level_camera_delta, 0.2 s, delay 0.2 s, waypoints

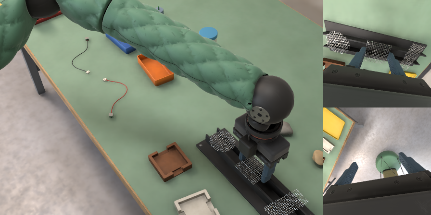R -55 570 124, 0 100 0, -11 0 -99, 110. L 161 776 519, -1 100 0, 56 0 -83, 59. Camera 829, -4 74 67, 100 5 0

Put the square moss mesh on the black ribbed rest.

R500500499500500500500 L499507499500500500495
